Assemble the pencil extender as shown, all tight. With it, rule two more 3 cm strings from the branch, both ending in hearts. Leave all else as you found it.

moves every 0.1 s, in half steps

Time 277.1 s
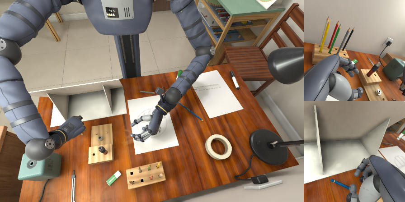C560 R419661309473595517552500585010t517529606i518564607m506543574r490540566l478539560e393576338 L488650304410543488487500599033t515477624i524429625m506429625r490460566l479461560e575626398

R500546500503500505500
R500540500
R500530500501500502500
R500518500
hold
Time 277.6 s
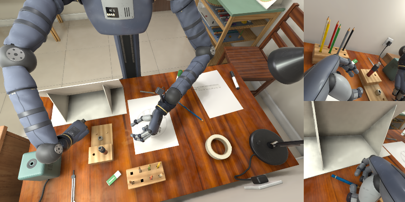C560 R419669309470594518553500585010t517529606i518565608m506543574r490540566l478539560e400585338 L488650304410543488487500599033t515477624i524429625m506429625r490460566l479461560e575626398

hold
hold
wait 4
R500508500
R500518500
R501524502
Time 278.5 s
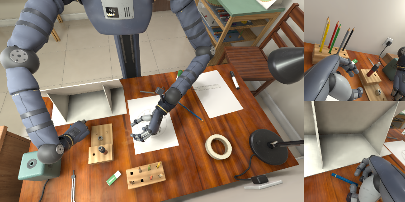C560 R419672309470594518553500585010t517529606i518565608m506543574r490540566l478539560e401586339 L488650304410543488487500599033t515477624i524429625m506429625r490460566l479461560e575626398

R499524502
R500520500
R500514500
R500510500
R500510500
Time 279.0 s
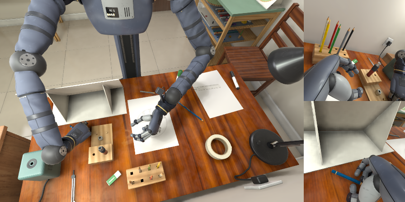C560 R419676309470594518553500585010t517529606i518565608m506543574r490540566l478539560e404591339 L488650304410543488487500599033t515477624i524429625m506429625r490460566l479461560e575626398

hold
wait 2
Rt500504501i500495501
hold
Rt500504500
Rt500503500i501495500
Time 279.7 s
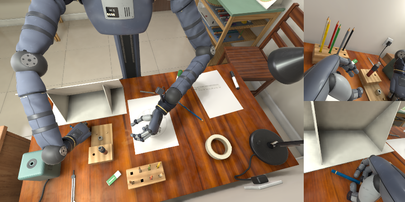C560 R419676309471594518553500585005t518532606i518561608m506543574r490540566l478539560e405591340 L488650304410543488487500599033t515477624i524429625m506429625r490460566l479461560e575626398

Ri501495500
Ri501495500
Rt499502500i500495500
Rt499503500i500495500
Ri500495500
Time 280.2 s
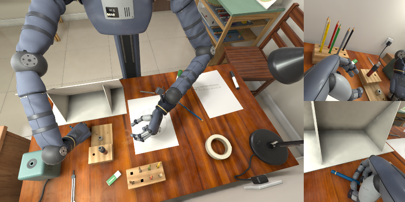C560 R419676309471594518553500585000t518535606i519555608m506543574r490540566l478539560e405591340 L488650304410543488487500599033t515477624i524429625m506429625r490460566l479461560e575626398

Rt500500499i500499499
Rt501502498i501497497m500500498r500500497l501500498
Rm500500497
Rt500504499m500500497r500500497l501500497
Ri500497499m500500497r500500497
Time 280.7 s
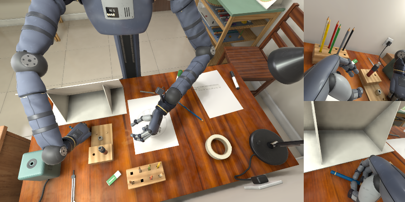C560 R419677309471594518553500585000t518536605i519554607m506543571r490540563l479539557e405591340 L488650304410543488487500599033t515477624i524429625m506429625r490460566l479461560e575626398

Rm500500497r500500497l500500497
hold
Rm500500497r500501497l500501498
R500500500
R500496500m500500497l500501498
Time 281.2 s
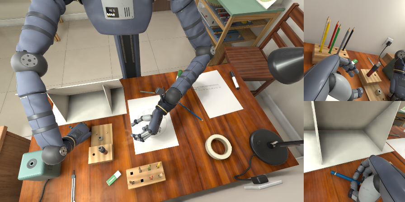C560 R419677309471594518553500585000t518536606i519554607m506544567r490541559l479540554e405591340 L488650304410543488487500599033t515477624i524429625m506429625r490460566l479461560e575626398

R499490502m500501498r500501499
R499486502t500502499i500497499l500501499
R500486500t500501499m500500501r500501500l500500501
R500486500m500500502r500500501
R500486500
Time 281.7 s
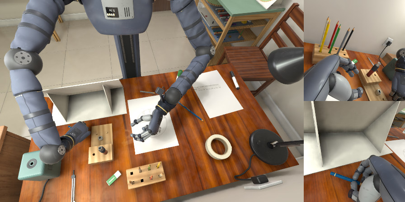C560 R419673309470594518552500585000t517535606i519554608m507544566r490542559l478540553e402588339 L488650304410543488487500599033t515477624i524429625m506429625r490460566l479461560e575626398

R500488500
R500490500
hold
hold
hold
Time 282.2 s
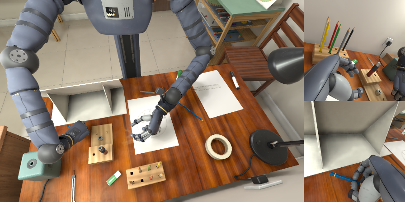C560 R419671309470594518552500585000t517535606i519553608m507544567r490541559l478540554e401586339 L488650304410543488487500599033t515477624i524429625m506429625r490460566l479461560e575626398

R500490500
R500474500
R500454500
R502440501499500498500
R503434497493500488500
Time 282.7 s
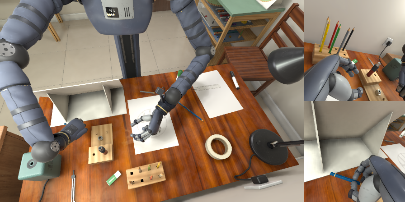C560 R420662309471594517552500585000t517535606i519553608m507544567r490541559l478540554e396579338 L488650304410543488487500599033t515477624i524429625m506429625r490460566l479461560e575626398

R504438495489500478500
R504448493486502475500
R507458491487502473500t501503499
R507466491487502473500
R505472491485502473500t501502500e455480519
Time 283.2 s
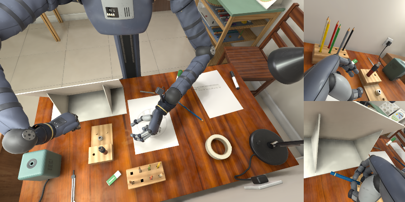C560 R422649306493600505553499585000t518535606i519553608m507544567r490541559l478540554e381569342 L488650304410543488487500599033t515477624i524429625m506429625r490460566l479461560e575626398

R505472491485502473500i500498499r500500501l501500501
R507472491485502473500m500500501
R509472490485502473500t500503499
R511474489485500473500
R513476489485500473500
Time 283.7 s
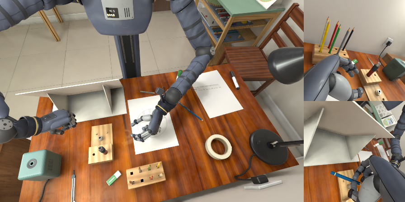C560 R425641303519598490554498584000t518536606i519554608m507544568r490541560l479540555e370566348 L488650304410543488487500599033t515477624i524429625m506429625r490460566l479461560e575626398

R516478488487502472500
R521478485487502472500
R523480484485502473500
R528482483485502473500
R532482482485500473500
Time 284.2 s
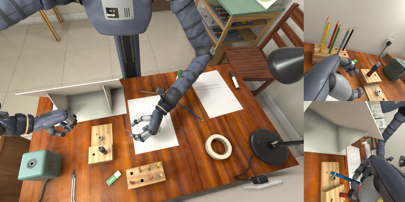C560 R432635298543587476554496584000t518536606i519554608m507544568r490541560l479540555e365569352 L488650304410543488487500599033t515477624i524429625m506429625r490460566l479461560e575626398

R536484481485500473500
R537484479485502473500
R537484479485502473500
R537484479485502473500
R539486480485502473500
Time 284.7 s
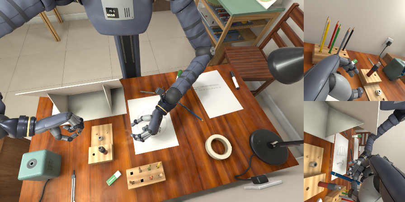C560 R443629292563569464554494584000t518536606i519554608m507544568r490541560l479540555e365575352 L488650304410543488487500599033t515477624i524429625m506429625r490460566l479461560e575626398

R539486480485502473500
R539486480483502472500
R537486479485502473500
R537486479486502475500
R534490483486500477500
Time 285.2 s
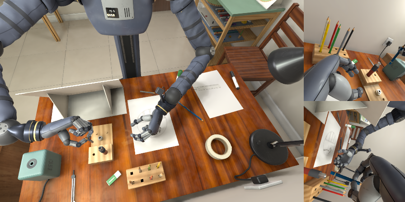C560 R454625286577545455554493584000t518536606i519554608m507544568r490541560l479540555e369583351 L488650304410543488487500599033t515477624i524429625m506429625r490460566l479461560e575626398

R524502488490500483500
R512512493494502490500
R505516497
R500516500499500498500
R500510500
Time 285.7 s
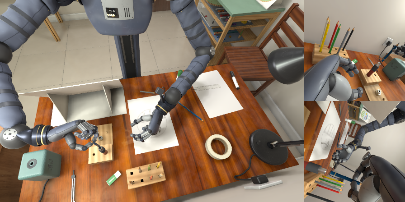C560 R458627284580535452554492584000t518536606i519554608m507544568r490541560l479540555e372589351 L488650304410543488487500599033t515477624i524429625m506429625r490460566l479461560e575626398

hold
Ri501497498
R499500502
hold
R500504500499500502500
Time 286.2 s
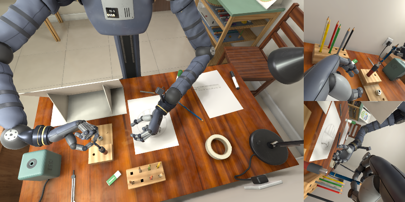C560 R458627284581535452553492584000t518536606i519554608m507544568r490541560l479540555e372589351 L488650304410543488487500599033t515477624i524429625m506429625r490460566l479461560e575626398

R500506500497500503500
R501506498
R500504500498500501500
R500504500
hold
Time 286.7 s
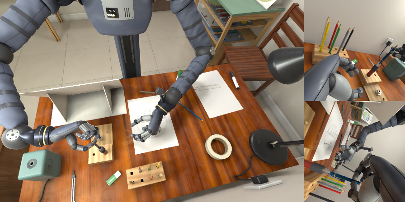C560 R458629283580536452553495584000t518536606i519554608m507544568r490541560l479540555e372589351 L488650304410543488487500599033t515477624i524429625m506429625r490460566l479461560e575626398

hold
hold
R502500501
R504500501
Re501492498
hold
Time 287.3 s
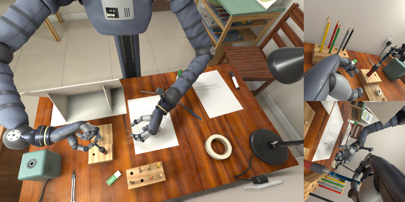C560 R459629283580535451553495584000t518536606i519554608m507544568r490541560l479540555e372588350 L488650304410543488487500599033t515477624i524429625m506429625r490460566l479461560e575626398

hold
hold
hold
R499502502
R499504502
R500504500
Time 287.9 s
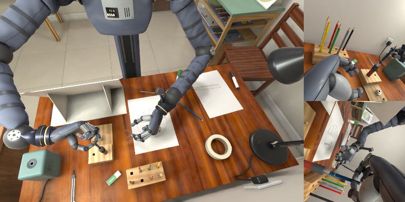C560 R458630284580536451553495584000t518536606i519554608m507544568r490541560l479540555e372588350 L488650304410543488487500599033t515477624i524429625m506429625r490460566l479461560e575626398

hold
R500502500
R500504500
R500504500
R500504500
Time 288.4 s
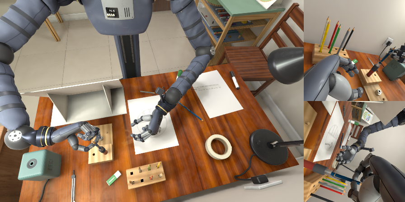C560 R458631284580536452553495584000t518536606i519554608m507544568r490541560l479540555e372589350 L488650304410543488487500599033t515477624i524429625m506429625r490460566l479461560e575626398

hold
hold
R500500500
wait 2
R500502500
R500506500
R500508500
R500508500
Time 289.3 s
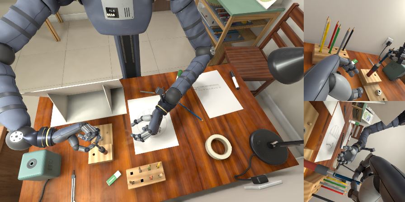C560 R458632283580535452553495584000t518536606i519554608m507544568r490541560l479540555e373590350 L488650304410543488487500599033t515477624i524429625m506429625r490460566l479461560e575626398

R499508502
R499508502
hold
R500502500
hold
hold
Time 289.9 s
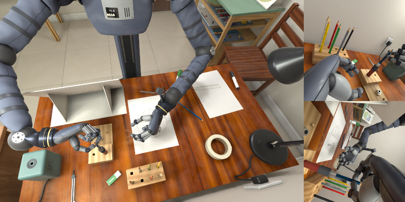C560 R458634284580535452553495584000t518536606i519554608m507544568r490541560l479540555e373590350 L488650304410543488487500599033t515477624i524429625m506429625r490460566l479461560e575626398

hold
Re502486494
Re503476488
Re503472488
Re503472488
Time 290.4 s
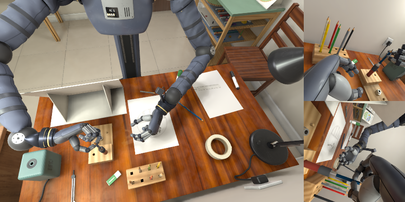C560 R458634283580535451553495584000t518536606i519554608m507544568r490541560l479540555e374586349 L488650304410543488487500599033t515477624i524429625m506429625r490460566l479461560e575626398

Re505472489
hold
hold
hold
hold
R500504500
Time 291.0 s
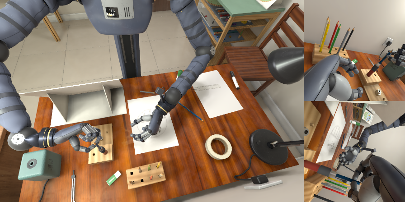C560 R458634283580535452553495584000t518536606i519554608m507544568r490541560l479540555e374583347 L488650304410543488487500599033t515477624i524429625m506429625r490460566l479461560e575626398

R500508500
R500510500
R500510500
R500510500
R500510500
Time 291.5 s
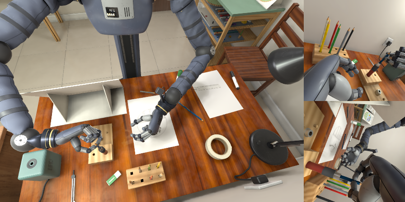C560 R458637283580535452553495584000t518536606i519554608m507544568r490541560l479540555e375584347 L488650304410543488487500599033t515477624i524429625m506429625r490460566l479461560e575626398

R500510500
R500508500
hold
R501502502
hold
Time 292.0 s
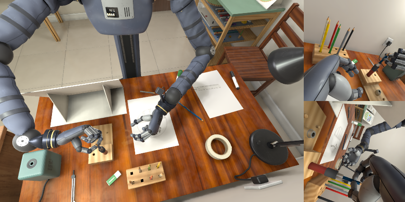C560 R458638284580535452553495584000t518536606i519554608m507544568r490541560l479540555e376585347 L488650304410543488487500599033t515477624i524429625m506429625r490460566l479461560e575626398

hold
Rt501502499i500498499
Rt500501500i500499500
Rt500499500i500501500
Rt500497500i500502500
